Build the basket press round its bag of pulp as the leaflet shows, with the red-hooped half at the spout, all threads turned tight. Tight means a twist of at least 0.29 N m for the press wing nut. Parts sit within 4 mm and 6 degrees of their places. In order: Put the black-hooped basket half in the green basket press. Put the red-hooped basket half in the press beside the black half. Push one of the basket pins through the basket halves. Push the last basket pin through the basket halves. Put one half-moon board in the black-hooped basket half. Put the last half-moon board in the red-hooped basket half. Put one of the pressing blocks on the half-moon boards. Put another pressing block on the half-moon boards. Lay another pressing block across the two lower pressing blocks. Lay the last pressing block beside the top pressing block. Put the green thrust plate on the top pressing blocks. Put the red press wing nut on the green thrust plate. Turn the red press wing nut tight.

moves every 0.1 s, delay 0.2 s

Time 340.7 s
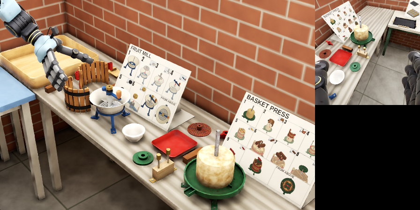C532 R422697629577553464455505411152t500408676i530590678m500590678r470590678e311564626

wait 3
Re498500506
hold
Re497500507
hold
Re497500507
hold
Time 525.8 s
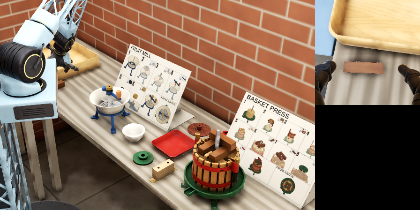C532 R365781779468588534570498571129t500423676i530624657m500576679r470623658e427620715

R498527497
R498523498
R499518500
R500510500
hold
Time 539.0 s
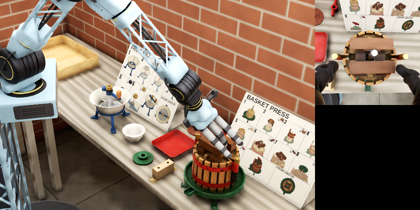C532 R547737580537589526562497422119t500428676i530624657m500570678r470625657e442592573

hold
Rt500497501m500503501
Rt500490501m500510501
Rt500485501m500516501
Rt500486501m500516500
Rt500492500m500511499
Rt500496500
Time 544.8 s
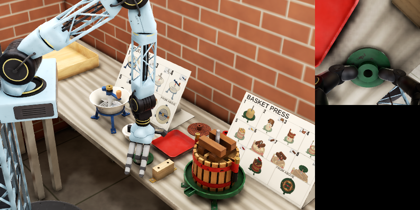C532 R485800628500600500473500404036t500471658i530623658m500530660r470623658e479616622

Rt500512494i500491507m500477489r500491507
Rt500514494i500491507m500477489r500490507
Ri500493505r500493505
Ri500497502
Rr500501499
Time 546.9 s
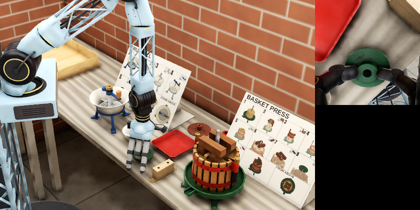C532 R485796628500600501473501404032t500471658i530608670m500526659r470598675e475611626

hold
hold
R500491500
R501482500
R505472497
R510468493500501500500e476476534
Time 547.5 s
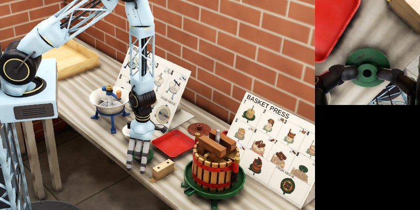C532 R485795628500600500473500404032t500471658i530608670m500526659r470596676e475611626

R518462487e473476536
R524458483e472477535
R528455480500501501500e474480530
R531456479e478484522
R533458477499501500500e482488515
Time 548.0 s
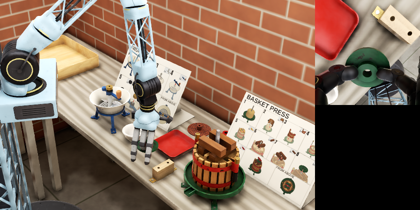C532 R492779624500600501472501404032t500471658i530608670m500526659r470596676e463599640

R534460477499501500500
R534461476500501500500
R536462476500501500500
R536463474500501500500
R537464475500501500500
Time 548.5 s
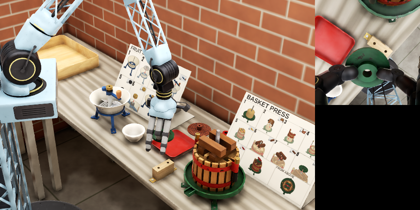C532 R508758613500600501470501405032t500471658i530608670m500526659r470596676e455592646

R537465474500501500500
R538466474500501500500
R538468473500501500500
R538470474500501500500
R535474475
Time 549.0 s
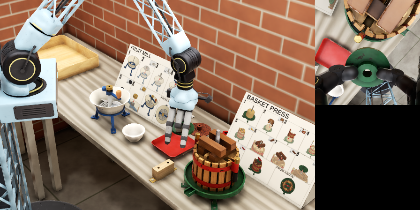C532 R528739598499600502468502405032t500471658i530608670m500526659r470596676e456592643

R530479479501501500500
R523485485
R516489490
R508494495
hold
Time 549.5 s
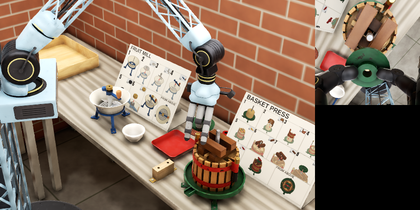C532 R543728588499600503467502406032t500471658i530608670m500526659r470596676e462597638

hold
hold
hold
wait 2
R500498501
hold
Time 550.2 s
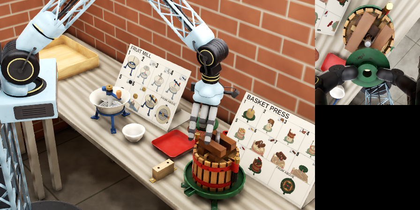C532 R544728587499600503467502406032t500471658i530608670m500526659r470596676e462597637

R500498500
hold
R501498499t500514493m500478490r500499500
R509499497500500499500
R518500494
R524501492500500499500
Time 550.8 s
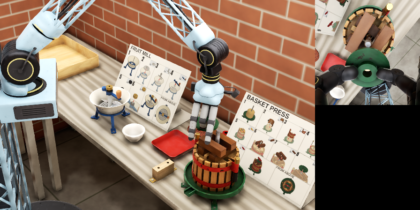C532 R545727587500600503467502406032t500471658i530608670m500526660r470595676e462597637

R525501491
R518503493
R510507496500500499500
R504508499
R501507500
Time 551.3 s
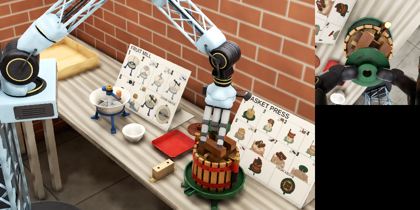C532 R555729584500600503467502406032t500471658i530608670m500526660r470595676e468603635

R500506500t500516492m500478489r500499500
R499509499
R499511499
R499514500
R499515500
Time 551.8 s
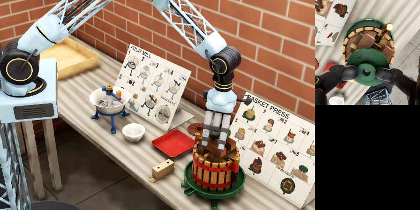C532 R556734584501600503467503406030t500471658i530608670m500524660r470594676e470605634

R499514500
R499512500
R499509500
R499505500
hold
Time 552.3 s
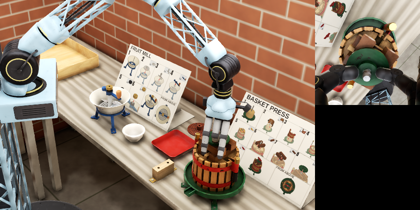C532 R556740583501600503467503406030t500472658i530608670m500525660r470594676e473608633

hold
R500503500t500508497m500488495
R500501500t500500501m500499500
R500500500t500499500m500501500
R500499500
Rt500498499m500502500
Rt500498500i500501499m500502500r500502499
Rt500495500i500502499m500505500r500504498
Rt500492501i500509493m500508500r500517491
Rt500493501i500511492r500520489
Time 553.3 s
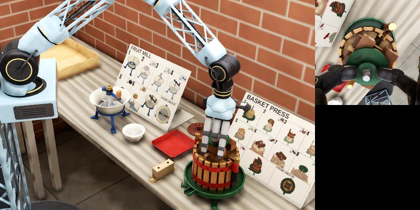C532 R556740583501600503467503406035t500469658i530608670m500528660r470595676e472608633

Ri500510492r500517490
Ri500509492r500514490
R500496500r500511492
R500489500i500505496r500509493
R500483501
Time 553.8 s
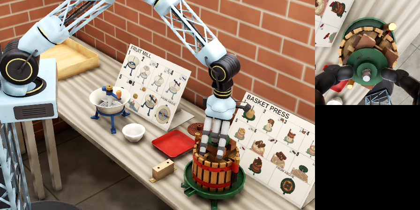C532 R556740583501600503467503406048t500463659i530618663m500535660r470619661e472608633

R499482501
R499486500500499500500i500505496
hold
R500498500
hold
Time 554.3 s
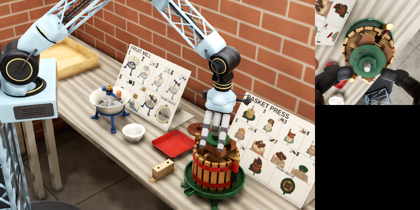C532 R555733583501600503468503405049t500463659i530624658m500535660r470624658e470605634

hold
hold
Rt500495506i500496504m500506506r500497503
Rt500481515i500486511m500522515r500487510
Rt500464519i500478516m500542518r500479515
Rt500455513i500471517m500546512r500472517
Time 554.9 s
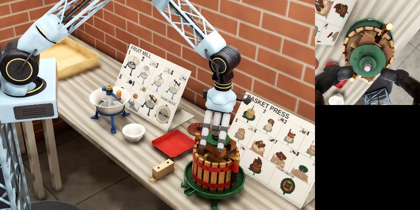C532 R555733584501600503468503405050t500462660i530624657m500536661r470624658e470605634

Ri500477512m500530504r500477512
R500500500m500512500
Rt500489498m500506499
Rm500505499
hold
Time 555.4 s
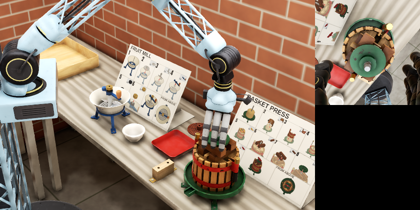C532 R555733584501600503468503405149t500413677i530592678m500586679r470592678e470605634

Rt500499499i500498500m500499500r500498500
R500497504500497500500t500504499i500495500m500494500r500494500
R500493509500493499500t500508499i500492500m500491500r500492500
R500488515500488499500t500510500i500490500m500490500r500490500
R500485518499484498500t500510500i500489500m500490500r500490500
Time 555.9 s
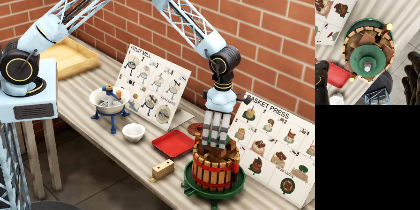C532 R556732585501600503470503405152t500411676i530587678m500586679r470587678e469604634

R500485520499481498500t500509500i500489500m500489500r500489500
R500487521499480497500t500507500i500489500m500489500r500489500e487488507
R500489520499480497500t500506500i500489500m500489500r500489500
R500491520499480497500t500506500i500489500m500489500r500489500
R500493519498480497500t500507499i500489500m500489500r500489500
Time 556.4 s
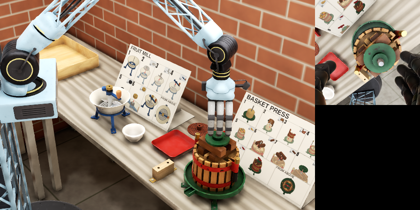C532 R556726594505600502500502400122t500424677i530571678m500570678r470570678e462597637

R500495519498479497500t500508499i500489500m500489500r500488500
R501496519498479497500t500509499i500488500m500489500r500488500
R500498519498480497500t500509500i500488500m500489500r500488500
R500500518498480496500t500510500i500488500m500489500r500488500
R500501520498480496500t500510500i500489500m500488500r500488500
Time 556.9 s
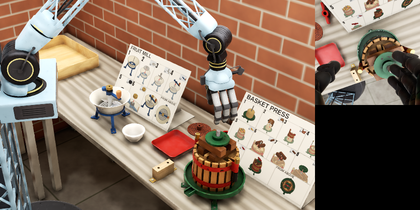C532 R556723603509600501535498407096t500434676i530554678m500554678r470553678e457593637

R501501519497480497500t500511500i500490500m500490500r500495500
R500503519497480497500t500510500i500495500m500495500r500495500
R501504519497480497500t500510500i500496500m500496500r500496500
R500504518497480497500t500511500
R500505518497480497500t500501500r500499500
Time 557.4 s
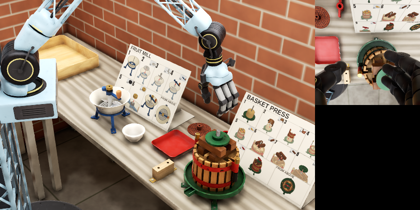C532 R557724613515599500565490425070t500448676i530540678m500540678r470542678e454590637

R500507518497480497500t500508499i500495499m500495499r500495499
R501507518496480497500t500502500i500499500m500500499r500499500
R501508518496480498500t500505500
R501508518496480498500t500504500i500499500m500500499r500499500
R501509518496480498500t500510498i500496499m500495499r500495499
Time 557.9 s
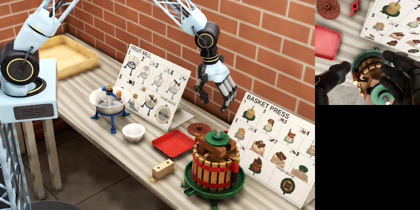C532 R557727622520598500586483453058t500456676i530537678m500537678r470537678e453589637

R500508517496479498500t500502500i500501500m500501501r500501500
R500509518496479498500m500502501
R501509518496480499500
R501510518496480499500
R502510518496480499500
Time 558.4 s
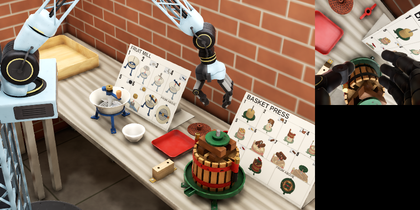C532 R558731631523597500597478488054t500460676i530537678m500538678r470538678e454590637

R501510517496480499500
R501510517496480500500
R501511518496480500500
R502511517496480500500
R502511517496480500500
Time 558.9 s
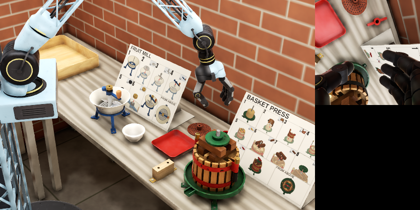C532 R558736639523597501595477520055t500460676i530538678m500538678r470538678e456591637

R502511516496480501500
R502511517496479501500
R502512516496479501500
R502512516496480501500
R503511516496480502500
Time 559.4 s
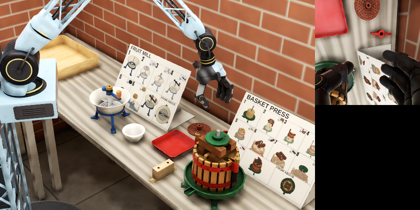C532 R559742649521598502580482557055t500460676i530538678m500538678r470538678e461596637

R503512515496480502500
R503513515496480502500
R503512515497480502500
R503512515497480503500
R504512513497480503500
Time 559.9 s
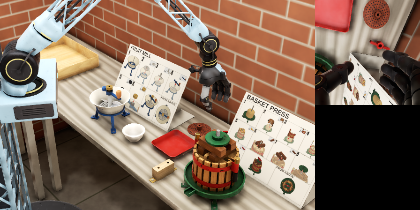C532 R561748656517598501556489582055t500460676i530538678m500538678r470538678e467602637

R504513514497480503500
R504513514498479502500
R504513513498479503500
R505513512498480503500
R506516513498480503500
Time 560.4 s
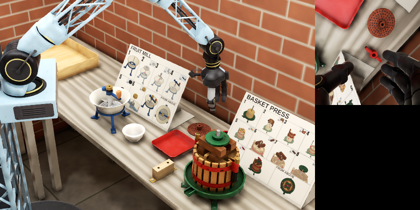C532 R562755664512599502523496597055t500460676i530538678m500538678r470538678e473610635

R508518514498480503500
R510520513498480503500
R511521511499480503500
R512522509499479503500
R514523505499479503500
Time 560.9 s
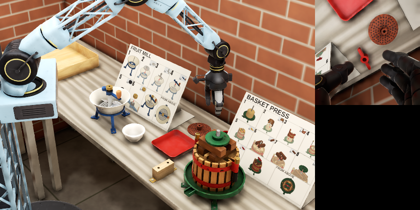C532 R566763670505600500488500599055t500460676i530538678m500538678r470538678e481622635

R516523503499480502500
R516523500500481502500
R514519498500484501500
R511517497500487501500
R507515499500491500500
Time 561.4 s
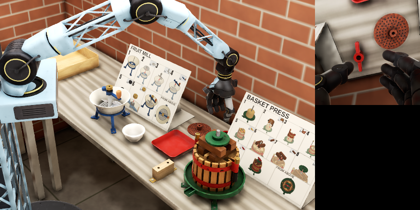C532 R573774672500600500455500589055t500460676i530538678m500538678r470538678e490638632

R504515499
R501510499
R500504500500500500500
hold
hold
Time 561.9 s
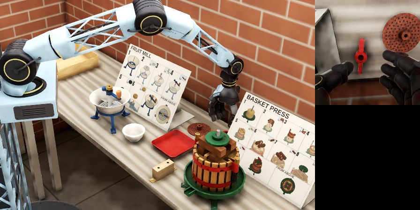C532 R576781671499600500446500584055t500460676i530538678m500538678r470538678e492643632

hold
R500502501500502499500
R500505502500504499500
R501512501
R502517497
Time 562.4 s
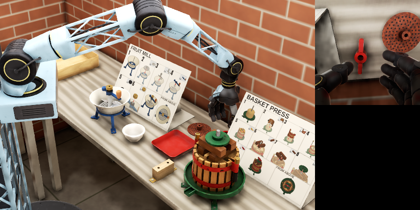C532 R576782672500600500448500585055t500460676i530538678m500538678r470538678e492644633

R504519492
R506518489
R505518491
R504518494
R501516497
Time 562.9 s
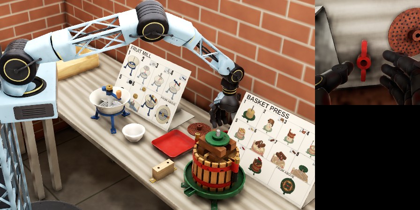C532 R578791668500600500448500586055t500460676i530538678m500538678r470538678e494651632

R501512499
R500507500
hold
hold
hold
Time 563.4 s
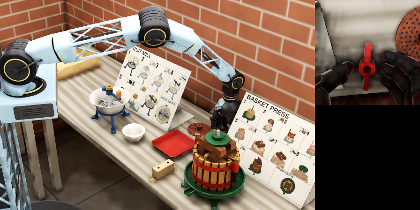C532 R579796668500600500448500586055t500460676i530538678m500538678r470538678e495655632

hold
Rt500502500i500498500m500498500r500498500
Rt500505500i500495500m500495500r500495500
hold
Rt500505500i500495500m500495500r500495500
Rt500505500i500495500m500495500r500495500
Rt500505500i500495500m500495500r500495500
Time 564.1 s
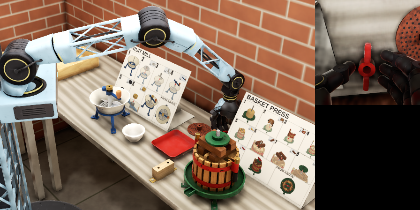C532 R579796667500600500448500586047t500464676i530533678m500534678r470534678e495655632

Rt500505500i500495500m500495500r500495500
Rt500505500i500495500m500495500r500495500
Rt500505500i500495500m500495500r500495500
Rt500505500i500495500m500495500r500495500
Rt500501500i500495500m500495500r500495500
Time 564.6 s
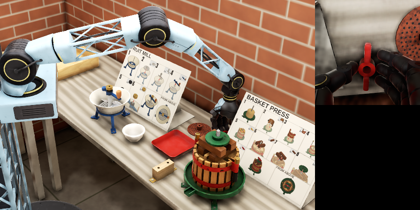C532 R579796667500600500448500586033t500470676i530526678m500527678r470527678e495655632

Rt500499500i500495500m500495500r500495500
Ri500495500m500501500r500495500
Ri500495500m500501500r500495500
Ri500495500r500495500
Ri500495500r500495500
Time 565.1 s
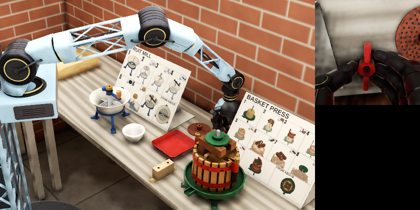C532 R579796668500600500448500586031t500470676i530519678m500525678r470520678e495655632

Ri500495500r500495500
Ri500495500r500495500
Ri500495500r500495500
Rt500501500i500499500m500499500r500499500
Rt500510497i500496498m500494498r500496498
Rt500519494i500492496m500490497r500492496
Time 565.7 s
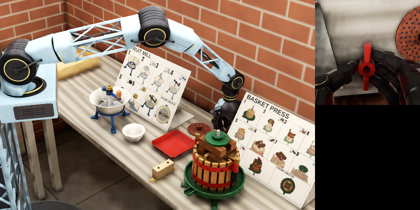C532 R578796668500600500448500586032t500470676i530513679m500525678r470513679e495655632

Rt500524491i500489495m500488496r500489495
Ri500489495
Ri500488495m500488496r500488495
hold
hold
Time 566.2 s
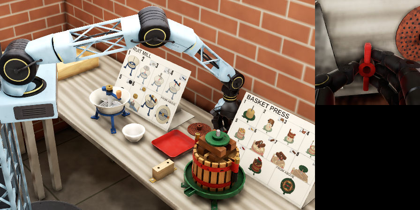C532 R579796667500600500448500586027t500473675i530513678m500523678r470513678e495655632

R498490503
R495480507
R493470511
R489466510500501500500
R486462502500502500500
R481459493500502500500
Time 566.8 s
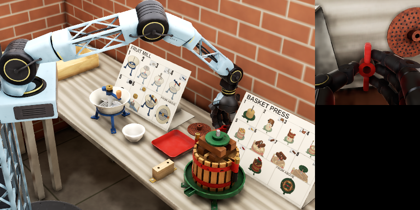C532 R576788670500600500448500586027t500473675i530513678m500523678r470513678e494649633

R478457483500503500500
R477455477500504501500e479452486
R480455469500504501500
R483456464500504501500
R486460459500504501500
